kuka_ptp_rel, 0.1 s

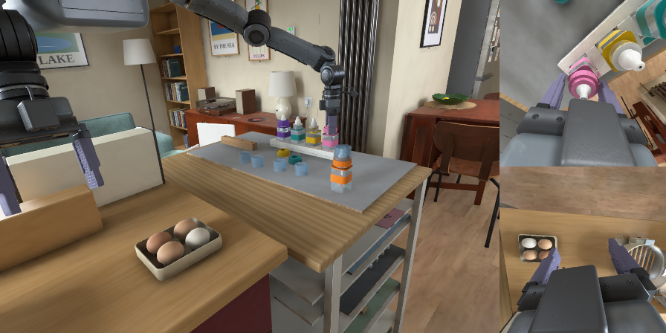R joints -12 -8 20 130 -12 -97 -10, 386 -342 279, 33 -9 -94, -2 -100 9, 94. L joints 42 44 -11 17 -61 -43 -127, 453 638 125, 0 0 -100, -44 90 0, 64. Torso joints 715. Base. Camera 805 -491 436, -52 77 -37, 84 53 -7

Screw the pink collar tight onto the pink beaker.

R: PTP_REL {A1 0.05, A2 0.03, A3 -0.03, A4 -0.03, A5 0.00, A6 0.00, A7 0.03}
L: PTP_REL {A1 -0.96, A2 -0.15, A3 1.97, A4 1.19, A5 0.09, A6 -1.32, A7 12.10}
